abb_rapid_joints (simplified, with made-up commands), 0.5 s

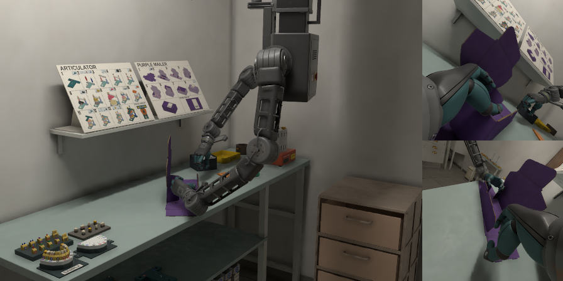R joints 72 41 -126 83 -17 21 73, 449 -148 66, 1 13 -99, 14 98 13, 21, tips 17 22 106, 17 72 107, 6 44 74, -10 40 66. L joints -5 16 -12 59 -37 61 112, 423 143 83, 11 -99 -11, -95 -7 -31, 43, tips 18 -17 124, 21 -76 125, 4 -75 125, -13 -76 122. Torso joints 588. Base. Camera -300 1972 671, 31 -93 -20, -95 -32 0
T_ROB_R: MoveAbsJ [71.8,40.7,-126.0,82.9,-16.6,20.7,72.6], v10, fine, tool0;
T_ROB_R: g_MoveTo 20.8;
T_ROB_R: Set_thumb [16.9,21.9,106.3];
T_ROB_R: Set_index [16.9,71.8,107.4];
T_ROB_R: Set_middle [5.8,43.6,74.4];
T_ROB_R: Set_ring [-9.9,40.4,66.3];
T_ROB_L: MoveAbsJ [-4.7,15.6,-11.8,59.0,-37.4,61.1,112.4], v10, fine, tool0;
T_ROB_L: g_MoveTo 43.5;
T_ROB_L: Set_thumb [17.7,-17.1,124.2];
T_ROB_L: Set_index [21.1,-75.6,125.3];
T_ROB_L: Set_middle [4.3,-75.5,125.2];
T_ROB_L: Set_ring [-12.7,-76.0,121.9];
Set_torso [588.2];
Set_base [0.0,0.0,0.0];

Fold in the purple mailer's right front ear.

T_ROB_R: MoveAbsJ [75.2,40.0,-129.1,95.9,-8.6,-7.0,84.2], v150, fine, tool0;
T_ROB_R: g_MoveTo 21.0;
T_ROB_R: Set_thumb [16.9,21.8,106.2];
T_ROB_R: Set_index [16.1,71.8,108.0];
T_ROB_R: Set_middle [5.7,43.7,73.7];
T_ROB_R: Set_ring [-9.9,40.4,66.4];
T_ROB_L: MoveAbsJ [-4.0,14.8,-11.7,56.0,-37.0,63.1,111.6], v30, fine, tool0;
T_ROB_L: g_MoveTo 47.6;
T_ROB_L: Set_thumb [8.8,-13.6,123.8];
T_ROB_L: Set_index [21.1,-75.8,125.3];
T_ROB_L: Set_middle [4.3,-75.6,125.2];
T_ROB_L: Set_ring [-13.7,-74.0,120.9];
